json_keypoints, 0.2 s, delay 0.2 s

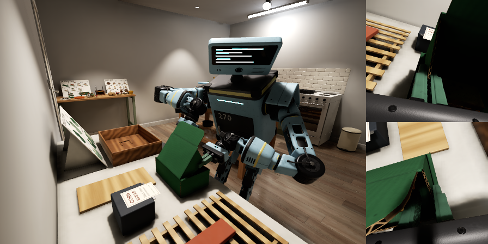R 511 -61 139, 62 -10 -78, -19 -98 -3, 20. L 544 117 110, 97 -10 -24, -9 -100 3, 3. Base. Camera 1026 519 488, -66 -69 -30, -72 69 1
{"right": {"points": [436.4, -48.2, 232.7, 514.9, -40.7, 140.0, 507.1, -80.3, 139.0]}, "left": {"points": [428.3, 128.5, 138.5, 543.3, 105.5, 110.6, 545.4, 128.1, 109.9]}, "base": [0.0, 0.0, 0.000]}

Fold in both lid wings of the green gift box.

{"right": {"points": [420.0, -60.7, 259.2, 495.0, -47.1, 164.4, 493.2, -87.3, 165.8]}, "left": {"points": [429.4, 127.6, 137.0, 544.2, 104.6, 108.2, 546.4, 128.6, 107.7]}, "base": [0.1, -0.1, 0.000]}
